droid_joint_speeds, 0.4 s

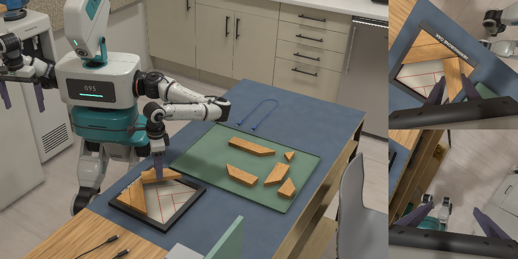R joints -26 135 66 111 -41 98 -120, 317 -196 254, 0 0 -100, 0 -100 0, 128. L joints 77 70 -59 116 94 -109 -21, 382 335 66, -1 0 -100, -92 -38 1, 48. Torso joints 202. Base. Camera 1632 728 1120, -82 -17 -55, -19 98 -1

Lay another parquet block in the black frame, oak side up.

[0.00, 0.00, 0.00, 0.00, 0.00, 0.00, 0.00, 0.00, -0.01, 0.01, -0.01, 0.01, -0.02, 0.02, -0.01, 0.70, 0.000, 0.000, 0.000, 0.000]
